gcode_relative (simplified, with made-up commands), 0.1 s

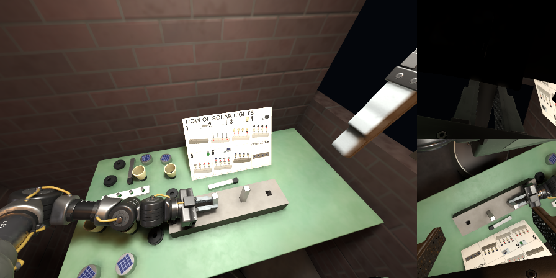R 238 -211 532, -8 21 -98, -2 98 21, 110. L 352 -22 105, 20 -95 -25, 98 21 0, 19. Base. Camera 131 -2 661, 70 -1 -71, -2 -100 0

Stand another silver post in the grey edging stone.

T2 G91 G1 X0.0 Y0.0 Z0.0 A0.0 B0.0 C0.0 S34.9
